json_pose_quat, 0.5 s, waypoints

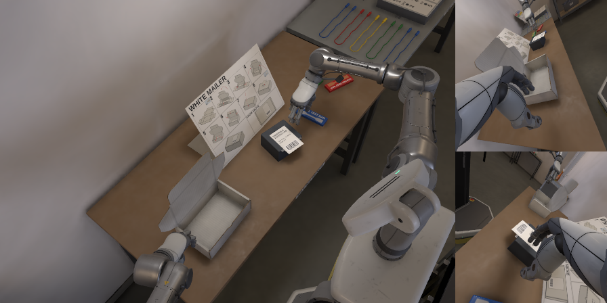R 520 -514 127, 1 3 -100, 12 99 3, 62, tips 12 12 134, 25 90 135, 7 90 135, -11 44 71. L 528 186 162, 1 -6 -100, -32 95 -6, 62, tips 12 -12 134, 26 -90 136, 7 -90 136, -11 -43 71. Base. Camera 96 428 1376, 37 -43 -82, -81 -58 -7
{"right": {"position": [0.520, -0.514, 0.127], "rotation": [0.006, 0.061, 0.998, 0.015], "gripper": 0.062, "thumb": [0.012, 0.012, 0.134], "index": [0.025, 0.090, 0.135], "middle": [0.007, 0.090, 0.135], "ring": [-0.011, 0.044, 0.071]}, "left": {"position": [0.528, 0.186, 0.162], "rotation": [0.002, -0.162, 0.986, -0.031], "gripper": 0.062, "thumb": [0.012, -0.012, 0.134], "index": [0.026, -0.090, 0.136], "middle": [0.007, -0.090, 0.136], "ring": [-0.011, -0.043, 0.071]}, "base": [0.000, 0.000, 0.000]}

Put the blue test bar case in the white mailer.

{"right": {"position": [0.522, -0.624, 0.066], "rotation": [0.002, 0.013, 1.000, 0.002], "index": [0.026, 0.089, 0.135], "ring": [-0.011, 0.043, 0.071]}, "left": {"rotation": [0.002, -0.161, 0.986, -0.032]}}
